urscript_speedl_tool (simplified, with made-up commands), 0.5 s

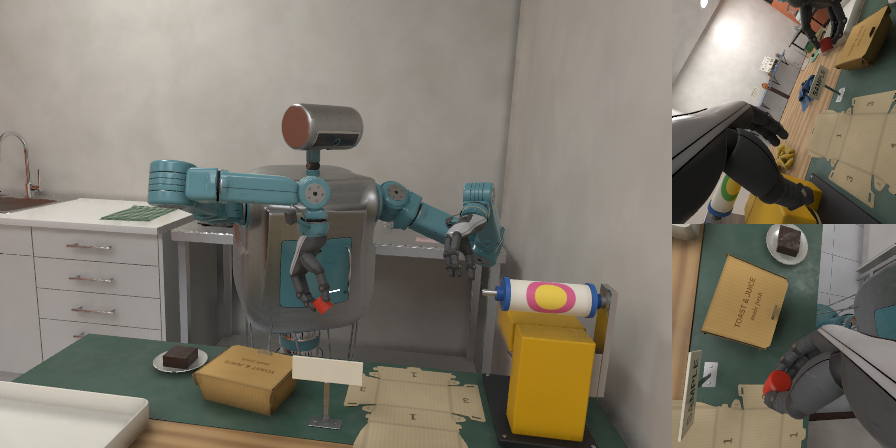R -23 351 980, 45 76 -48, -53 65 54, 24, tips 15 27 124, 22 66 125, 4 66 125. L 287 307 1061, 7 91 -42, 63 29 72, 70, tips 15 -4 124, 21 -89 126, 4 -89 125. Base. Camera 545, 1 19 98, 100 -3 0

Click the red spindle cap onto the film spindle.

right: speedl(in_tool([-0.055, -0.207, 0.088, 0.60, -0.31, 0.13]), a=5)
right: rq_move(231)
right: set_thumb([0.000, 0.000, 0.000])
right: set_index([0.000, 0.000, 0.000])
right: set_middle([0.000, 0.000, 0.000])
left: speedl(in_tool([0.000, 0.000, 0.000, 0.00, 0.00, 0.00]), a=5)
left: rq_move(70)
left: set_thumb([0.000, 0.000, 0.000])
left: set_index([0.000, 0.000, 0.000])
left: set_middle([0.000, 0.000, 0.000])
set_base([0.000, 0.000, 0.000])
